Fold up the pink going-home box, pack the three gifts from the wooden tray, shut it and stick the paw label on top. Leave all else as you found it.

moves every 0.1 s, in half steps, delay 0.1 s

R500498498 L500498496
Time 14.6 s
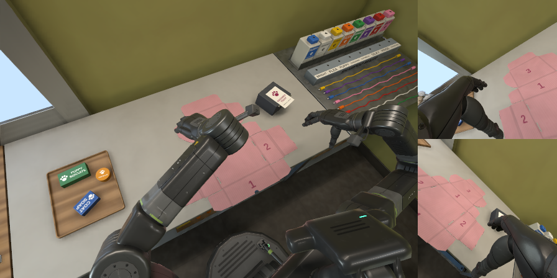C559 R604656357500600500438500579096t515488623i521606624m504606625r487607622l472604602e679655324 L498633335500600500562500421096t515512623i521394624m504394625r487393622l472396602e466607255

R500490496 L500490496e498506504
R502476494e496492506 L502474494e501510514
R502456494502500502500e492482510 L504456494502500502500e505508520
R502444496e491470514 L502442494e509502524
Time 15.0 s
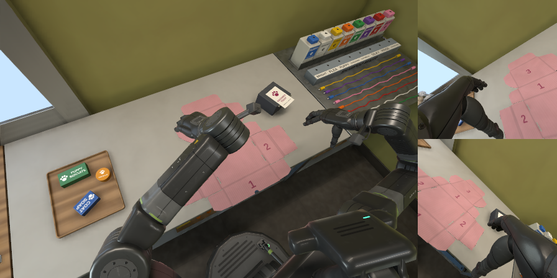C559 R604653356500600500438500579096t515488623i521606624m504606625r487607622l472604602e679654325 L498630334500600500562500421096t515512623i521394624m504394625r487393622l472396602e466608256

R500444496e494458506 L502444496e513492518
R500450496e500452500 L500450496e512484512
R498458498e502456496 L498460498e512482508
R498456498e500456498 L498458500e512484510
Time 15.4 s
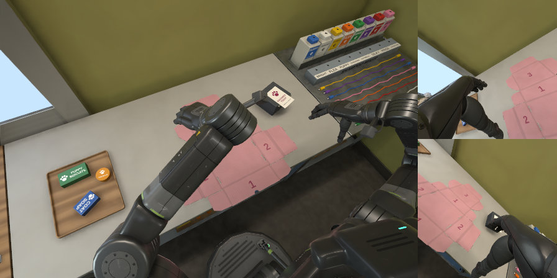C559 R604643356499600500438499579096t515488623i521606624m504606625r487607622l472604602e678647326 L499619334499600501562501421096t515512623i521394624m504394625r487393622l472396602e468606259

R498452500e498454500 L498456500e517486513
R498460500500500498500e498462502 L496464500500500498500e515498515
R496478500e496478500 L496480500e513510518
Re496496500 L496494502e509514514
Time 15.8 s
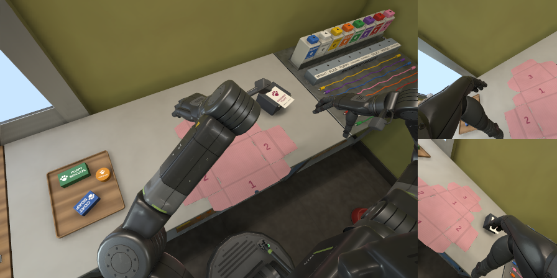C559 R604635357500600500438500579096t515488623i521606624m504606625r487607622l472604602e678638326 L499612334500600501562500421096t515512623i521394624m504394625r487393622l472396602e471604261

Le506508510
L498504498498500500500
hold
L500494496
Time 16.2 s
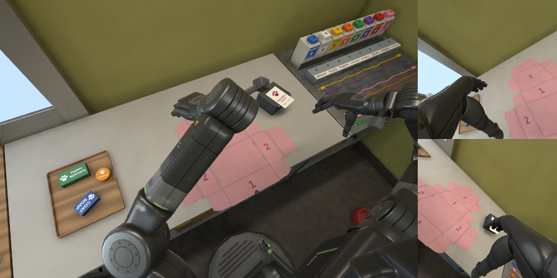C559 R604635357500600500438500579096t515488623i521606624m504606625r487607622l472604602e677637327 L498612335500600500562500421096t515512623i521394624m504394625r487393622l472396602e472606263

B500500499
B502498489
B504495472
B506493454
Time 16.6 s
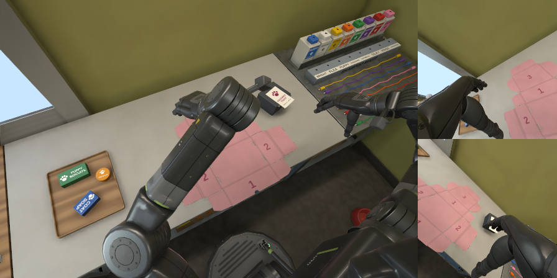C559 R606635356500600501440500580096t515488623i521606624m504606625r487607622l472604602e678637326 L500612336500600500560500420096t515512623i521394624m504394625r487393622l472396602e472606264

B507492446
B507492450
B505494464
B502497482
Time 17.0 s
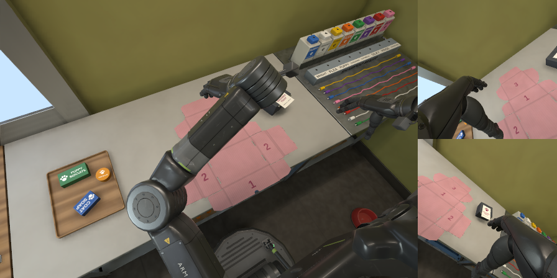C559 R625635356500600500452500588096t515488623i521606624m504606625r487607622l472604602e691637315 L517612351500600500548500412096t515512623i521394624m504394625r487393622l472396602e478606282

hold
hold
hold
hold
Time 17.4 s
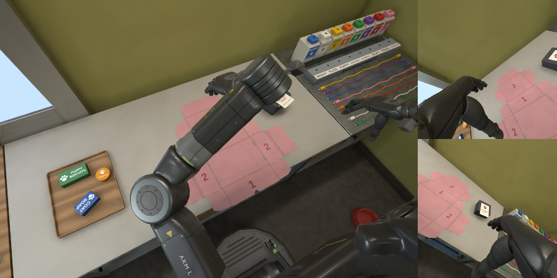C559 R626635355500600501453500588096t515488623i521606624m504606625r487607622l472604602e694637312 L518612352500600500547500412096t515512623i521394624m504394625r487393622l472396602e480606286

hold
hold
R496498496500498498500 L496498496
R494502496500494498500
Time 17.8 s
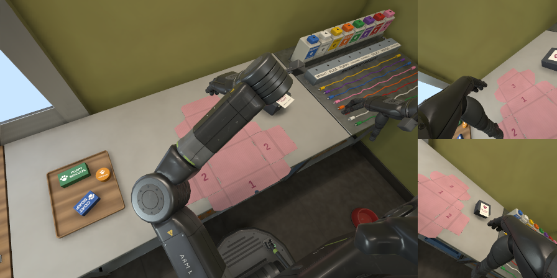C559 R627635355500600500453500588096t515488623i521606624m504606625r487607622l472604602e694637312 L519612352500600500547500412096t515512623i521394624m504394625r487393622l472396602e480606286

R492506498498490496500
R490510500496486496500e496506506
R488512500496480494500e492504510
R486516501496476494500e492508510
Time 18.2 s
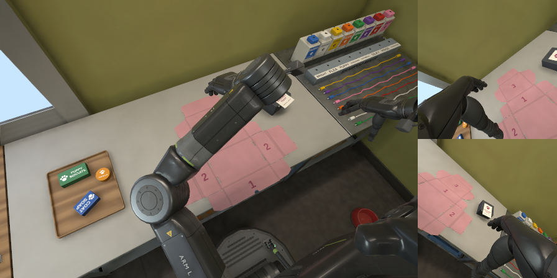C559 R625637355503600498445503583096t515488623i521606624m504606625r487607622l472604602e693637313 L518612352500600500547500412096t515512623i521394624m504394625r487393622l472396602e480606286

R484518501494472494500e492506510
R482522501494470492500e494506510
R480522501494466492500e492504512
R478526501494462492500e491506514
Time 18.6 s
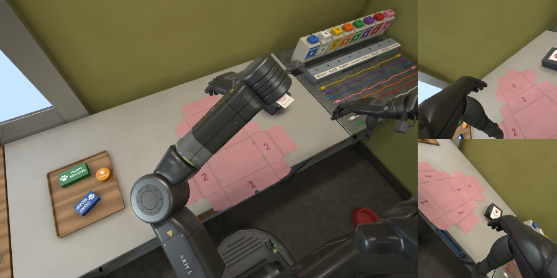C559 R622641356508600496432509572096t515488623i521606624m504606625r487607622l472604602e692637315 L518612352500600500547500412096t515512623i521394624m504394625r487393622l472396602e480606286

R478528501494460494500e489506514
R476530501494458494500e489506516
R476530501496456494500e489504516
R474530503496454496500e487502519
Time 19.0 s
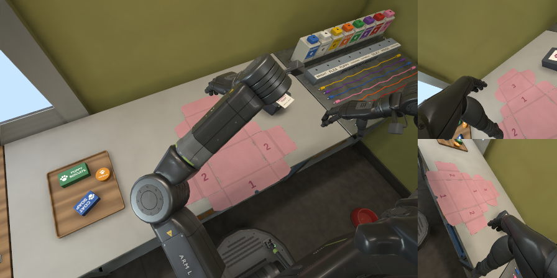C559 R619647356514599494415515551096t515488623i521606624m504606625r487607622l472604602e690637318 L518612352500600500547500412096t515512623i521394624m504394625r487393622l472396602e480606286

R474532503496454496500e489500516
R476532503496456498500e491500514
R478532501496456498500e491496514
R478532503496456500500e491494514
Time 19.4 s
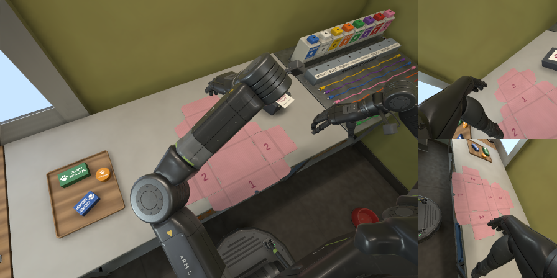C559 R614654357518598497404518522096t515488623i521606624m504606625r487607622l472604602e688637321 L518612352500600500547500412096t515512623i521394624m504394625r487393622l472396602e480606286

R480532503498458500500e492490512
R482532503498460502500e494488510
R486530503500464502500e492490510
R486528503500466504500e494488508
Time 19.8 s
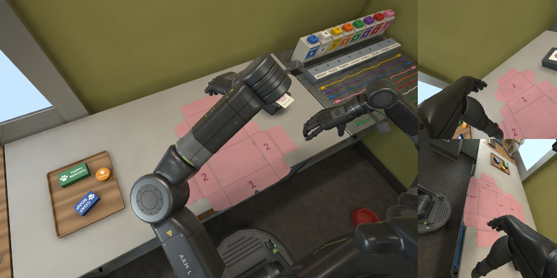C559 R611661358519598500402519493096t515488623i521606624m504606625r487607622l472604602e686636324 L518612352500600500547500412096t515512623i521394624m504394625r487393622l472396602e480606286

R488526502500468504500e494488508
R490526502500470504500e494488508
R494524502500474502500e494490508
R494520502500476502500e494490508
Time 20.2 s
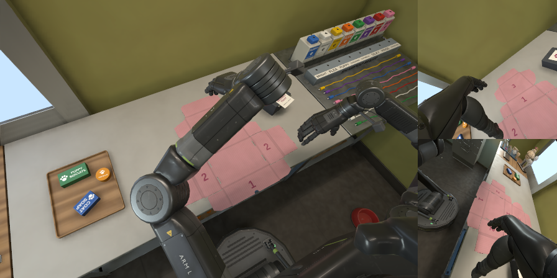C559 R608667359516599503405516472096t515488623i521606624m504606625r487607622l472604602e684634326 L518612352500600500547500412096t515512623i521394624m504394625r487393622l472396602e480606286

R496518502500480504500e498490504
R496514502500482504500e500492502
R498512502500486502500e500494502
R498508500500490502500e496494504
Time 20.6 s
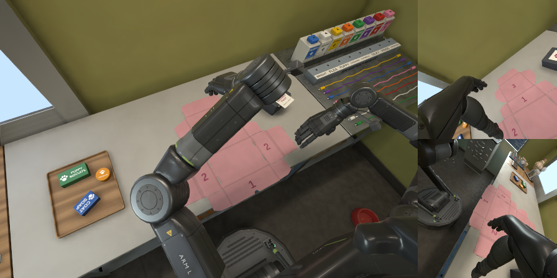C559 R608671360513599505410514460096t515488623i521606624m504606625r487607622l472604602e683632327 L518612352500600500547500412096t515512623i521394624m504394625r487393622l472396602e480606286

R498506500500494502500
R500502498502496500500
hold
hold
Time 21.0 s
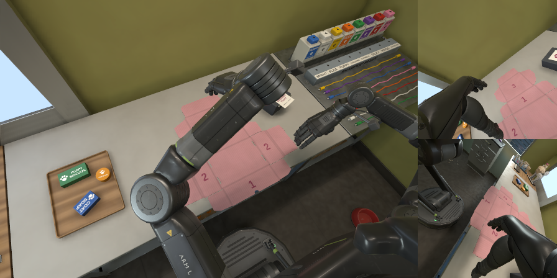C559 R608672361513599506411514456096t515488623i521606624m504606625r487607622l472604602e683631328 L518612352500600500547500412096t515512623i521394624m504394625r487393622l472396602e480606286

R500498498500500500500
hold
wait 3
R498496494
R498494494
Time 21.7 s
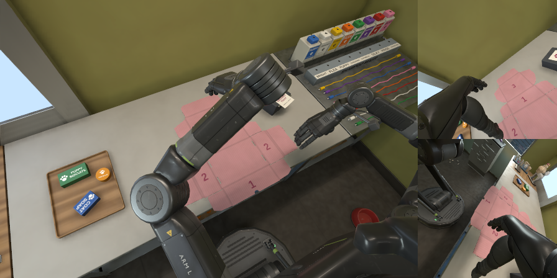C559 R608672361513599506411514456096t515488623i521606624m504606625r487607622l472604602e683632328 L518612352500600500547500412096t515512623i521394624m504394625r487393622l472396602e480606286

hold
hold
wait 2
Li499500500m500510500r500504501
Li497500500m500534493r500524499l501512505
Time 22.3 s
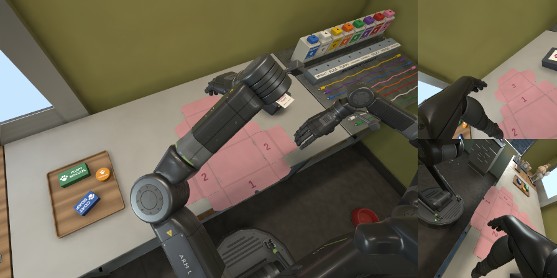C559 R608672360513599506411514456096t515488623i521606624m504606625r487607622l472604602e683631328 L518612352500600500547500412096t515512623i521394624m504394625r487393622l472396602e480606286

Li495500500m501555471r501558481l504543504
Li495500500m502548457r502559455l507562480
Lm502526462r503537450l505549456
Lr501510469l503521457
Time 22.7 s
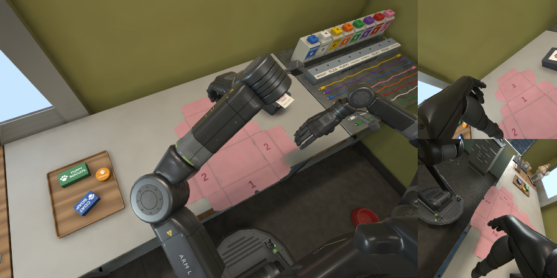C559 R608672360513599506411514456096t515488623i521606624m504606625r487607622l472604602e683631328 L518612352500600500547500412075t515512623i516395624m505449598r488451602l476441604e480606286

Lm500502493r501501490l500501476
Lm500500495r500500498l501500495
Lr500499495l501499497
hold
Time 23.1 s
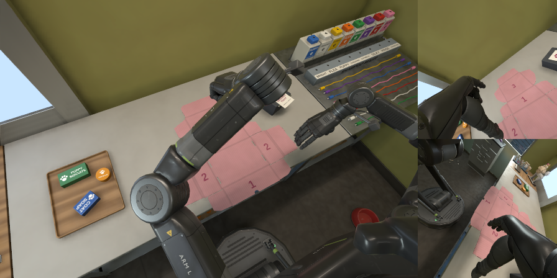C559 R608672360513599506411514456096t515488623i521606624m504606625r487607622l472604602e683631328 L518612352500600500547500412072t515512623i515395624m506457577r490461571l479461561e480606286

Ri499500500m500493500r500499500 Lr500500498l500500499
Ri497500500m500467494r500480501l501492504 Lr500500499l500500499
Ri495500500m501445473r501448487l503463506
Ri495500500m502450457r502438457l507439486
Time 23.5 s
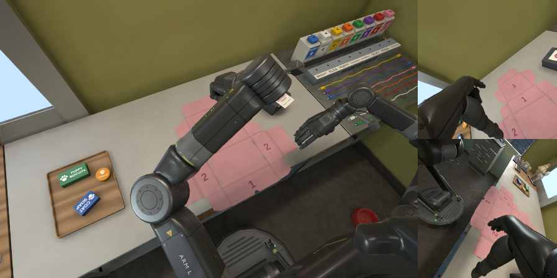C559 R608672360513599506411514456096t515488623i520606624m504594625r487601622l472603603e683631328 L518612352500600500547500412072t515512623i515395624m506456575r490460567l479461560e480606286

Rm502473461r502459447l506447460
Rl505474456 Ll500500501
Rm501497492r501499488
Rm500500495r500500498
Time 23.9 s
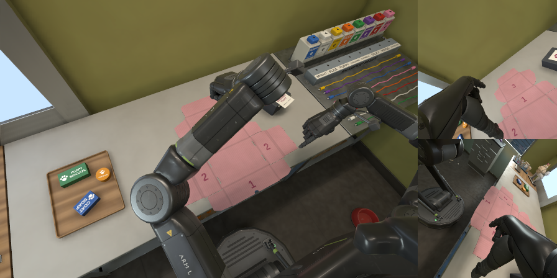C559 R608672360513599506411514456072t515488623i515605624m506544580r490540571l479538571e683631328 L518612352500600500547500412072t515512623i515395624m506456575r490460566l479461559e480606286

Rm500500496r500500498
Rl500500498
R498498498r500500498 L498502494500502500500
R498504498r500500498l500500498 L491520478500516500500e469508481
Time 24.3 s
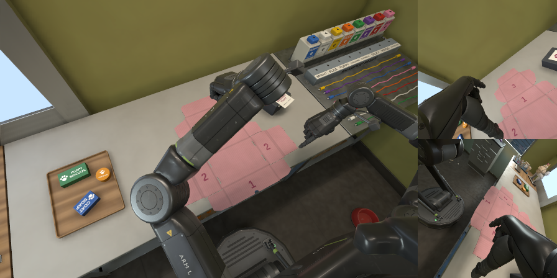C559 R608672360513599506411514456072t515488623i515605624m506544575r490540568l479538563e683631328 L518612352500600500547500412072t515512623i515395624m506456575r490460566l479461560e480606286

R498510498e502500498 L483544461498530500500e438512456
R498514496l500501499 L474558449496538500500e424510439
R498512496l500501499 L474560447496540500500e425512433
R500516496 L476564447496540500500e436528440
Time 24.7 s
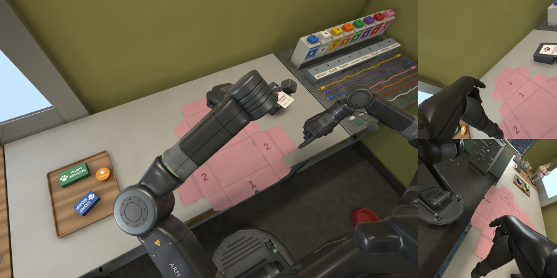C559 R607673361513599506411514456072t515488623i515605624m506543574r490540566l479538561e683631328 L516619346499600499532499405072t515512623i515395624m506456575r490460566l479461560e470608278

R500516498 L478562449496540500500e444544446
R500514500 L478560451496540500500e452556452
R500516498 L476562449494542500500e456556450
R498514498 L476562449496540502500
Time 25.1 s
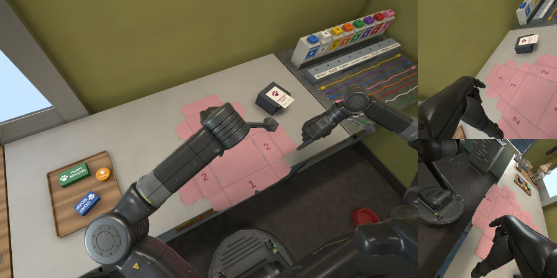C559 R607677361513599506411514456072t515488623i515605624m506543574r490540566l478539560e683632327 L512632337498600496505497400072t515512623i515395624m506456575r490460566l479461560e458615267

R498514496 L476560447496540502500e464558445
R500514496 L476560447496540500500e470560445
R500514498 L476560449494540500500
R500514498 L476560451496540500500
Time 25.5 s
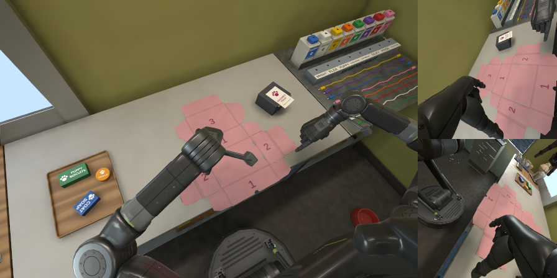C559 R607680360513599506411514456072t515488623i515605624m506543574r490540566l478539560e683633327 L507644327496600494478493403072t515512623i515395624m506456575r490460566l479461560e451627256

R498514498 L476562449496540500500
R500514498 L476562449496540500500
R500514498 L476562449496540500500
R500516498 L476562449496540502500
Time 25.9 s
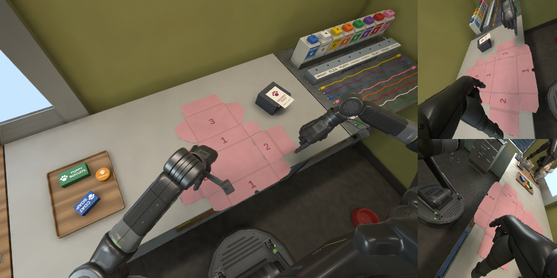C559 R607684361513599506411514456072t515488623i515605624m506543574r490540566l478539560e683633327 L502658316493600493449490414072t515512623i515395624m506456575r490460566l479461560e446637241

R500516498 L478560449496540502500
R498514498 L478560449496542500500
R498514498 L476562451496542500500
R500514498 L476564453496540500500
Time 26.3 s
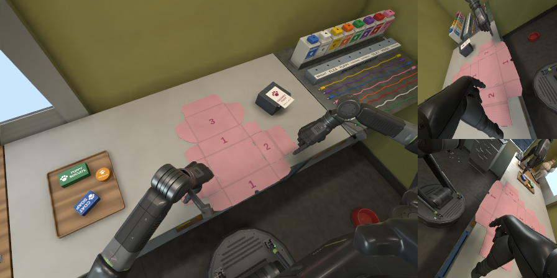C559 R607687360513599506411514456072t515488623i515605624m506543574r490540566l478539560e683634327 L498669307491599493431488429072t515512623i515395624m506456575r490460566l479461560e445640233

R500516498 L480568457496538502500
R500514498 L487582468498526502500
R500514498 L491594480498512500500
R500508500 L496568492
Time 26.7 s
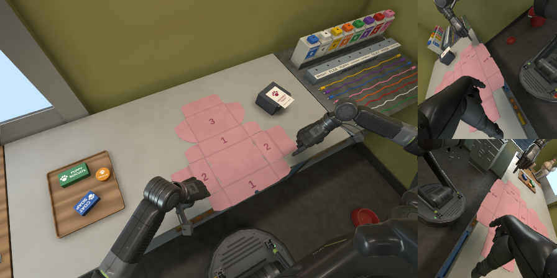C559 R607690360513599506411514456072t515488623i515605624m506543574r490540566l478539560e683635327 L494683299488599493415486448072t515512623i515395624m506456575r490460566l479461560e445645225

L498528496500500500500
L500500500
R500498498
hold
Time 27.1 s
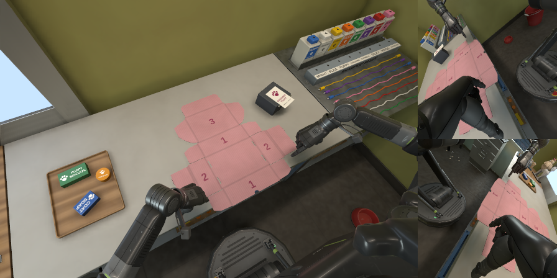C559 R607692360513599506411514456072t515488623i515605624m506543574r490540566l478539560e683635327 L494692298488599493415486449072t515512623i515395624m506456575r490460566l479461560e446648222

hold
hold
hold
L500496498
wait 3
